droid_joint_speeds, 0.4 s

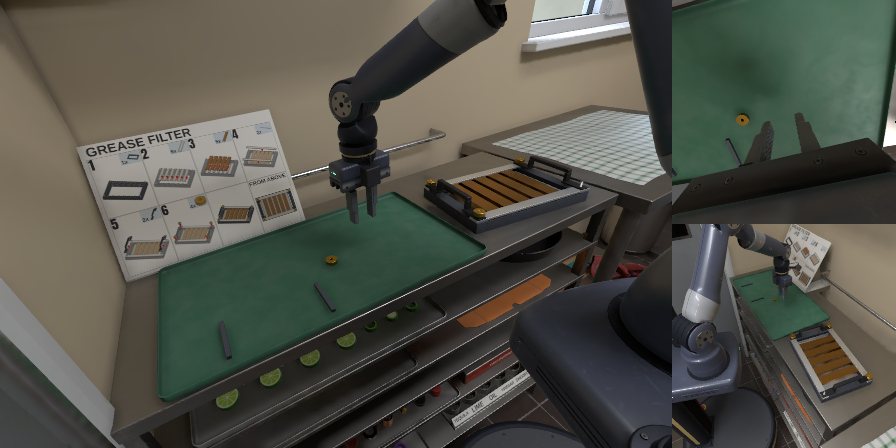R joints -42 41 79 0 60 21, 424 331 92, 0 -1 -100, 36 -93 1, 33. Torso joints 532. Base. Camera -127 449 417, 85 -9 -52, -17 -98 -10

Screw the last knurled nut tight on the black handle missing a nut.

[-0.33, 0.23, -0.28, 0.01, 0.05, -0.81, 0.70, 0.000, 0.000, 0.000, 0.000]
